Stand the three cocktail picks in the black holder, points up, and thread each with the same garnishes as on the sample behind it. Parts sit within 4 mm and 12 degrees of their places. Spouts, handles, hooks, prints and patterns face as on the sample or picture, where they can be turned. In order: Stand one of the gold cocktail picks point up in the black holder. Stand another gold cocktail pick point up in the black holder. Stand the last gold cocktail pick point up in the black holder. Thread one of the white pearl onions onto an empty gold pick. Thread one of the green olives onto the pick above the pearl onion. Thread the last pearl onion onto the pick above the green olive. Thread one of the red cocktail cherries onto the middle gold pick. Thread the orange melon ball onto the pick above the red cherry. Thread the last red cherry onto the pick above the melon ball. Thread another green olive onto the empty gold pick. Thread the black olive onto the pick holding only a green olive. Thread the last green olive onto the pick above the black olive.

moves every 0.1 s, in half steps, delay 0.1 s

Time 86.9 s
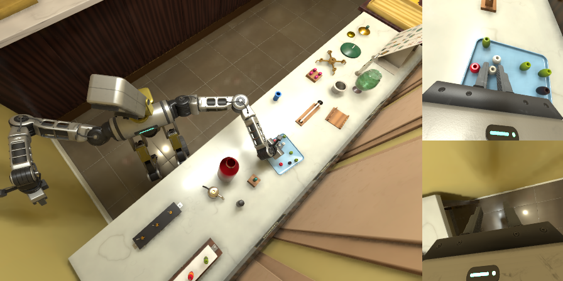C567 R317734275470591473433500574045e298702350 L611766358564562546558500418019e545718396

L500500500500500500493
L500500500500500500504
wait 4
L499486498
L499470496
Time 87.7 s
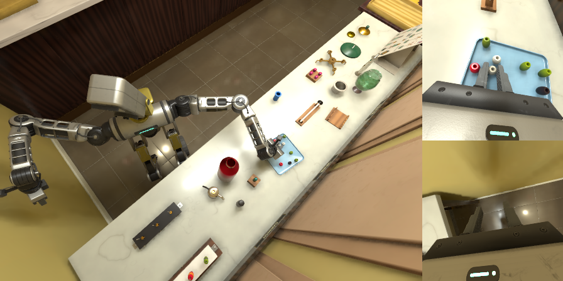C567 R317734275470591473433500574045e298702350 L611765358564562546558501419019e545718396

L494446490
L490426480499504503500
L479410468499514509500
L469406459499524513500
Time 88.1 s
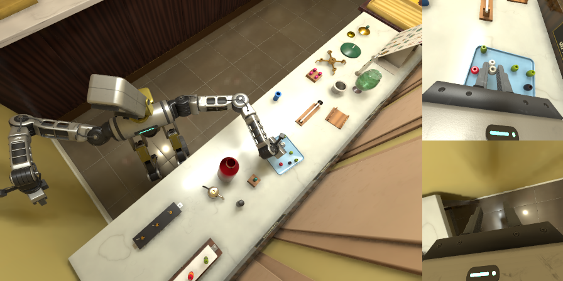C567 R317734275470591473433500574045e298702350 L609753355564563544556501417019e545715396

L457410451498532516500
L447416448497538519500e493466505
L440424446497542520500
L435428444497544519500
